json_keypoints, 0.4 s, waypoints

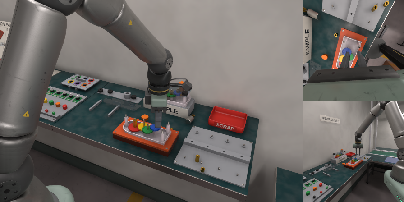R 302 -379 103, 0 0 -100, -98 17 0, 23. Base. Camera -342 -247 601, 83 -14 -54, -16 -99 0
{"arm": {"points": [301.6, -378.9, 222.8, 323.0, -382.3, 102.9, 280.7, -374.8, 102.8]}, "base": [0.0, 0.0, 0.000]}

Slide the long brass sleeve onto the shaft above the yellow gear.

{"arm": {"points": [213.4, -474.2, 200.5, 234.7, -477.8, 80.5, 192.3, -470.2, 80.5]}, "base": [0.1, 0.1, 0.000]}
